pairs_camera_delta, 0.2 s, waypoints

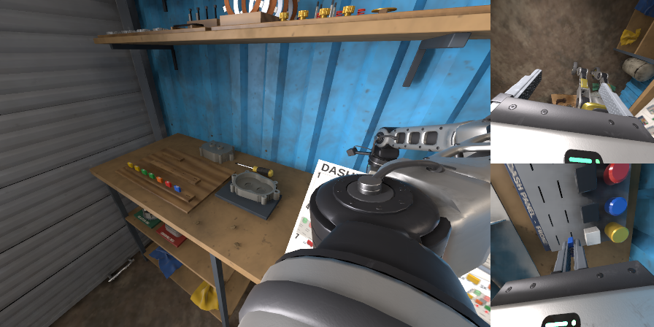R 417 105 625, 0 85 53, 54 -44 71, 8. L -413 228 -77, 0 85 53, 53 -45 72, 110. Base. Head -58 32. Camera 507, 0 -85 -53

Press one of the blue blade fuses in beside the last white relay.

R: position x=-1 y=+24 z=+16 rotation rx=+0.1 ry=-0.4 rz=-0.2 grip=-8 | L: position x=+0 y=+0 z=+0 | base forward=+0 left=+0 turn_left=+0.0 | head pan=+0.1 tilt=+0.0
